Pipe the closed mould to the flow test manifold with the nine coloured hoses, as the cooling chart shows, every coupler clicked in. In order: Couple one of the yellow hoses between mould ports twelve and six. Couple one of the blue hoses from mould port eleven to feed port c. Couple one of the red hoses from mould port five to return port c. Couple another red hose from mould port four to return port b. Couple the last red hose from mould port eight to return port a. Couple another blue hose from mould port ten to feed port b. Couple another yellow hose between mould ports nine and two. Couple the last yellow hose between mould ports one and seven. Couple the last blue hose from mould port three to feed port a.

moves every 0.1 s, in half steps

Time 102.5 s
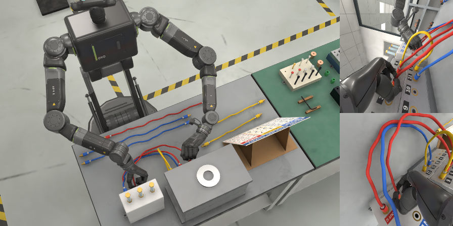C561 R457922384497561421579550536000t518536606i519553608m507544564r490541557l479541552e371864443 L516904412493558419575557534000t519464606i519447608m507456564r490459557l478459552e536869532

Rt500507497i501493497 Lt499493497i500507496l500499499
Li499508495
R498498500t500504497i501498497m500500502r500500501l500500501 L498498500t499496498i500503497m500500503r500500501l500500501
R498498498t499497501i499506499m500500504r500499504l500499503 Lt499503500i500494499m500502507r500501506l501502503
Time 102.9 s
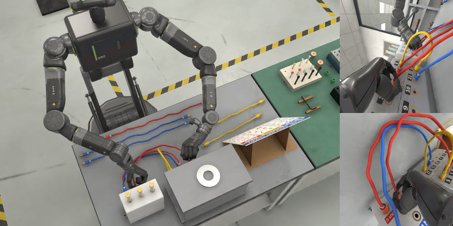C561 R457922384497561421579550536000t518536607i519554608m507545563r490542557l478541551e371864443 L516904412492558419575557534000t519464606i519446609m507455563r490459557l478458551e536869532

R498496500t499492501i498512499m499499510r500499508l500499505 L498496500t499507500i499488499m500502508l500501505
R499492506t499491502i498512500r500499507l500499504 L499492506t499509501i499488500m499500505l500501504
R503478518t500492501e495486495 L504478520m499499506r500500502l500501502
R506462531498502498500t500498499i500502500m500500502r500500502l500500502 L511466537502498500500t499502500i499497500r500500502l500500502
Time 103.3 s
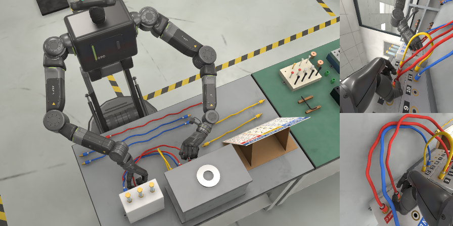C561 R457921385497562421579550536012t517528608i517566608m506543573r490540564l478540556e371863442 L516903413492558419575557534012t518472607i518434608m506457571r490460562l478460556e537868533

R505454548497512494500m500500502r500500502 L517460556506488497500
R500456557496524491500m500500501 L517464570509476496500r500500502l500500502
R489468561496534489500l501500501 L517482578513468495500i500501500r500500502
R477482563496538489500 L515500581515464495500l501501502
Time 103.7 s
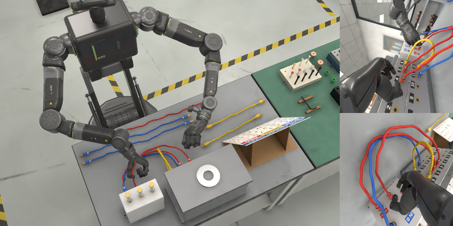C561 R457913394492560421584547527012t517528606i518566608m506543574r490540566l478540558e367862442 L520897424502562421571554545012t517472606i517433608m506456574r490460564l478460558e545861548

R469496561495538487500 L515512581515464493500
R464500558493538487500l500499501 L515516579515464493500
R462506558493540487500 L515520579515464493500
R462506558495540487500 L515520579517464493500
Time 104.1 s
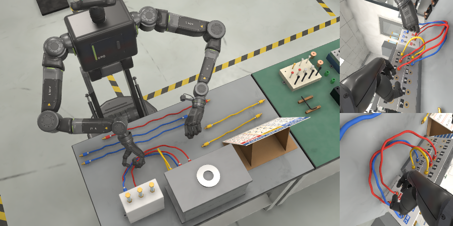C561 R450913408474559423592539499012t517528606i518566607m506543574r490540566l478539559e363868444 L525901442526570433557545569012t517472606i517434608m506456574r490460566l479461559e548854562

R460506558495538487500l501500501 L515522579517462493500
R460506558493538487500 L514520577517462493500
R460508556493538487500e501530516 L515522579515462495500
R462506556496538489500e505528515 L516520576515464493500
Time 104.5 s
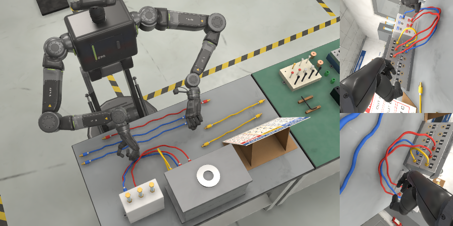C561 R442914419461559430592529473012t517528606i518566607m506543574r490540566l479539560e362875448 L529905458544575450539534586012t517472606i517434608m506456574r490460566l479461559e549851570

R462506558496540489500e507530517 L517522578517464493500
R462506558496540489500 L516522576517464493500
R462506556493538487500 L516520576517462493500
R461506554494538489500 L516520574515462493500
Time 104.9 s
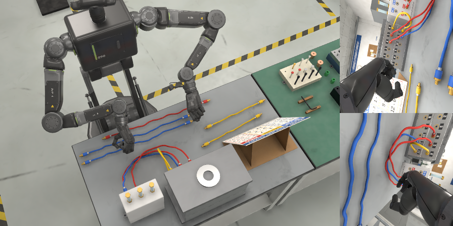C561 R434916431449561440583520449012t517528606i518566607m506543574r490540566l479539560e363882452 L533910475557577472517523596012t517472606i517434608m506456574r490460566l479461559e548851575

R464506549496534491500 L512518565513468493500
R471504542496528491500 L510516555513472495500e500502500
R478504537496524491500e504574562 L511514547511476496500e501500496
R480504534497522493500e503624624 L510512545511478496500
